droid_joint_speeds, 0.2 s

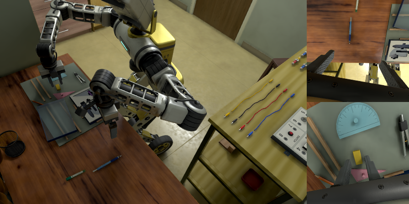R joints 94 33 -99 100 -87 82 -27, 444 -115 717, 0 1 -100, -100 -5 0, 33. L joints 156 74 -129 116 115 -106 39, 325 345 904, 0 0 -100, 0 -100 0, 110. Torso joints 192. Base. Camera 444 792 1586, -36 -53 -77, -88 47 9

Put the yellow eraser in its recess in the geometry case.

[-0.08, -0.03, -0.04, -0.01, -0.09, -0.08, 0.06, 0.70, 0.00, 0.00, 0.00, 0.00, 0.00, 0.00, 0.00, 0.00, 0.000, 0.000, 0.000, 0.00]
